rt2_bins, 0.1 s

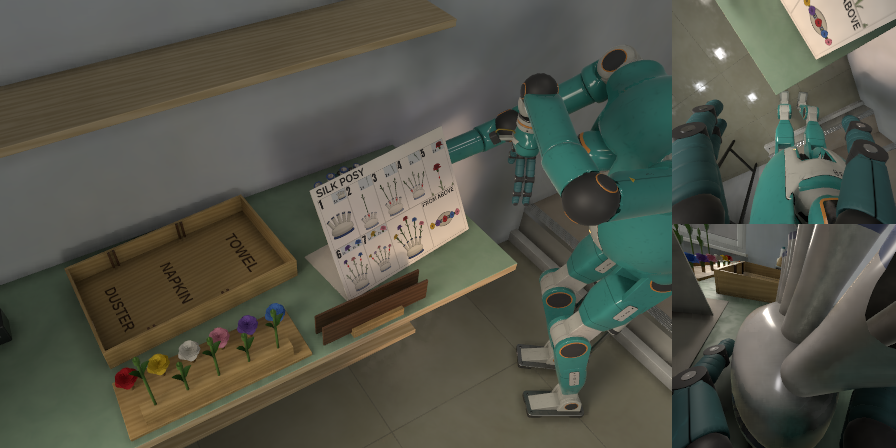R 766 -52 40, 87 47 -14, 49 -83 27, 108, tips 0 -63 146, 12 62 147, -12 62 147. L 354 115 267, 0 0 -100, 0 -100 0, 126, tips 0 75 145, 12 -74 147, -12 -74 147. Base. Camera 688 1205 1159, 6 -71 -70, -100 -7 -1

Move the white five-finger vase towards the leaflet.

0 128 128 128 128 128 128 57 128 128 128 128 128 128 128 128 128 128 128 128 128 128 128 0 128 128 128 128 128 128 128 128 128 128 128 128
